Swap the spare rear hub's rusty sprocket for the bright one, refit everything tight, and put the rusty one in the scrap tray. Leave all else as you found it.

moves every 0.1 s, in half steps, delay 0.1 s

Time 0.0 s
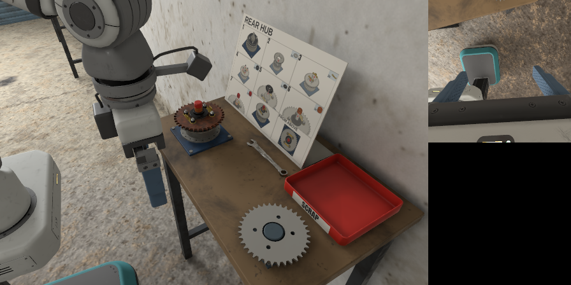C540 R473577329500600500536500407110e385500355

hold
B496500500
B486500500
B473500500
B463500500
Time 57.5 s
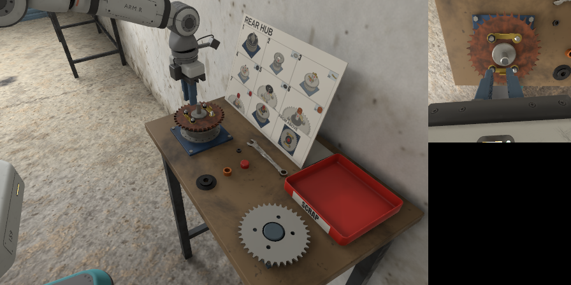C540 R476619440501600500554500416021e404529391

R489544506
R498530501
R500516500500500500500
R500506500
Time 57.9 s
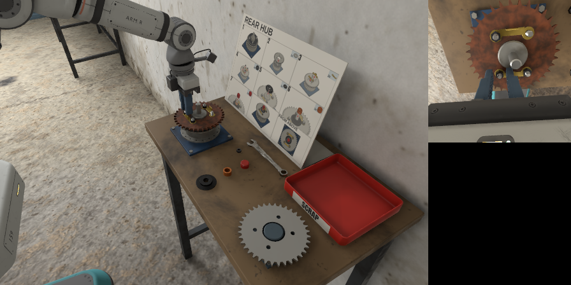C540 R474627441500600500548500412021e404530393

R499502498500500500479
R500500500
hold
hold
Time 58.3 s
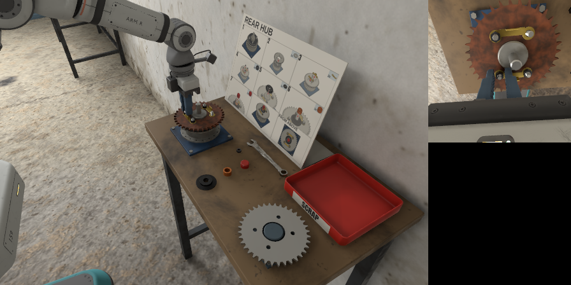C540 R474628441500600500548500412013e405531393

hold
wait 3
R498500501500450500500
R497500502500400500500
R497500502500376500500
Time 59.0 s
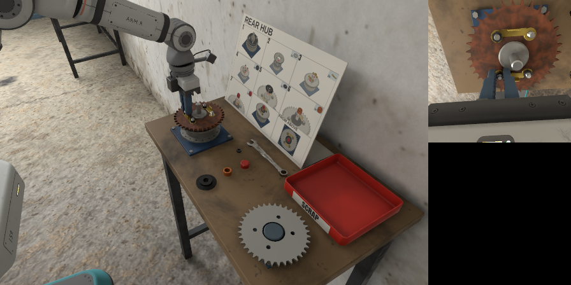C540 R474628442500600500558500419012e405531393

R496500501500376500500
R496500501500376500500
R494500499500376500500
R494500499500376500500
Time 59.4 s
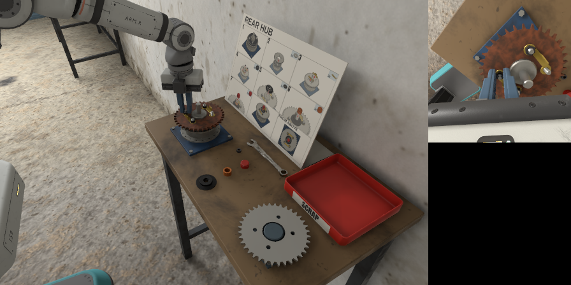C540 R473628442500600500600500505012e404530394

R496500498501376502500
R495500496501376502500
R498500497500392500510
R499500498500474500507
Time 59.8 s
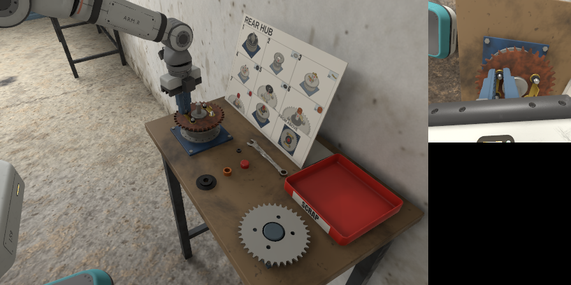C540 R472628442500600500567500574012e404530393

R501500502500566500500
R502500503500614500500
R504498502500624500500
R504498502500624500500
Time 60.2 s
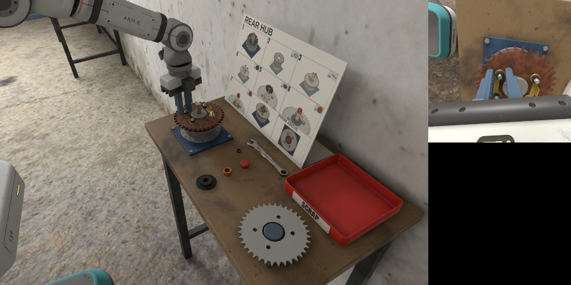C540 R472628442500600500582500557019e404530393

R506500501500624500500
R504500499500624500500
R503500498500626500500
R503500498500626500500
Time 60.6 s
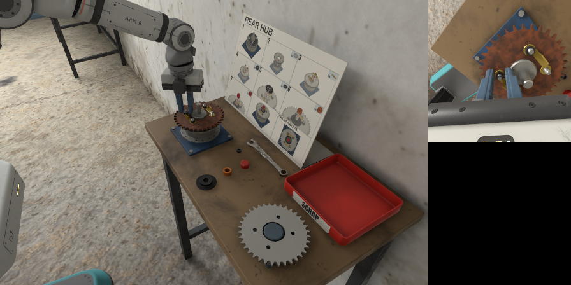C540 R473628442500600500592500461019e404530393

R503500498500608500490
R502500499500524500500
R498498501500434500500
R497498502500386500500
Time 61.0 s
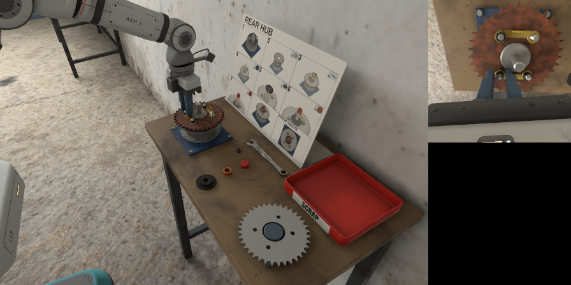C540 R474628442500600500567500426013e405531393

R496498501500376500500
R496498501500376500500
R494500499500376500500
R494500499500376500500
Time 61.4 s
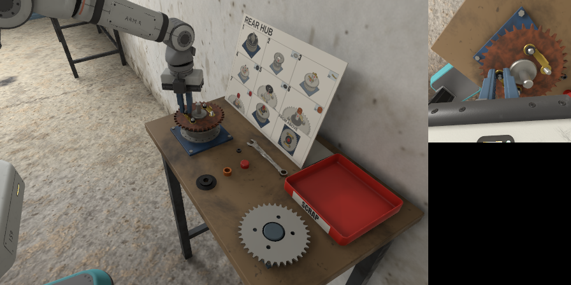C540 R473628442500600500600500494012e404530394

R496500498500376500500
R495500496500376500500
R498500497500392500510
R499500498500474500506
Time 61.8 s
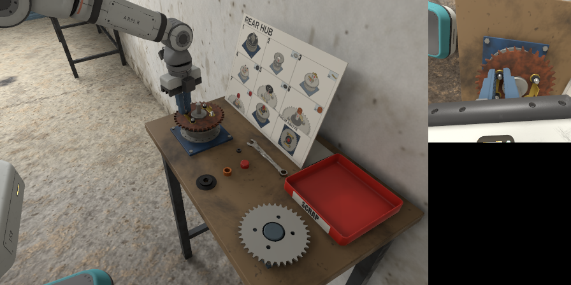C540 R472628442500600500559500580012e403529393

R501500502500564500500
R502500503500614500500
R504500502500624500500
R504498502500624500500
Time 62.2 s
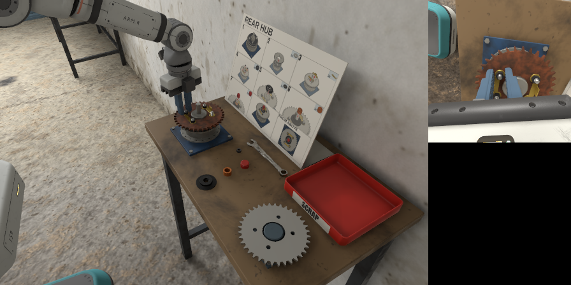C540 R472628442500600500588500548018e404530393

R506498501500624500500
R506500498500624500500
R503500498500624500500
R503500498500626500500
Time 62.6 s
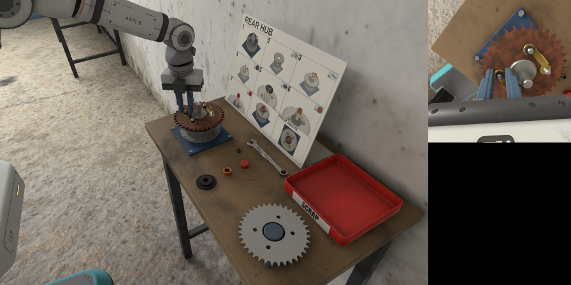C540 R473628442500600500596500472018e404530393

R503500498500608500491
R502500499500526500500
R498498501500434500500
R494498502500386500500
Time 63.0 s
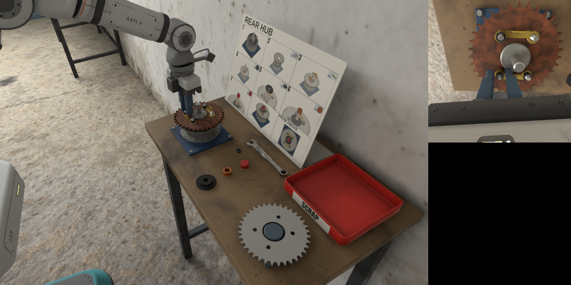C540 R474628442500600500567500426014e405531393

R496498501500376500500
R496500501500376500500
R494500499500376500500
R494500499500376500500
